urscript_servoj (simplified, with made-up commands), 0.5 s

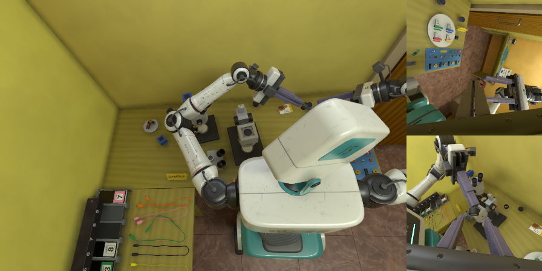R joints 90 77 -58 122 -44 66 8, 362 -139 461, 16 82 -55, 73 -47 -49, 49. L joints 91 32 -65 100 -54 65 -94, 389 -72 452, -18 -82 -54, 36 -56 74, 4. Torso joints 376. Base. Camera -135 156 1240, 45 15 -88, 2 -99 -16
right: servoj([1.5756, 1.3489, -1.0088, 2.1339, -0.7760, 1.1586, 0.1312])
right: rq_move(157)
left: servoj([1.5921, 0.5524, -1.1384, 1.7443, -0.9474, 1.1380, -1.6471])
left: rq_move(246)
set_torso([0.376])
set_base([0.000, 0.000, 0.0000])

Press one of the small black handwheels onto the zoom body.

right: servoj([1.5615, 1.3319, -1.0129, 2.1434, -0.7885, 1.1259, 0.1196])
left: servoj([1.5918, 0.5524, -1.1389, 1.7438, -0.9484, 1.1383, -1.6480])
left: rq_move(255)
set_base([0.000, 0.000, -0.0005])
